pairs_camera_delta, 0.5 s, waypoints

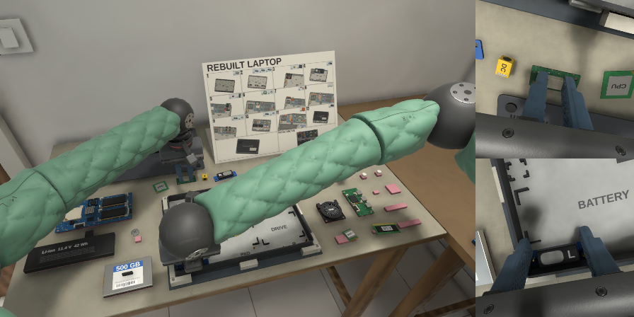R -101 214 663, -9 48 87, 97 -16 19, 55. L -151 52 873, 0 74 67, -97 16 -19, 17. Camera 635, 1 -75 -66

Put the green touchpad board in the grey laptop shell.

R: position x=+0 y=-8 z=-6 rotation rx=+0.0 ry=-0.1 rz=+0.1 grip=-6 | L: position x=+0 y=+0 z=+0 grip=-8
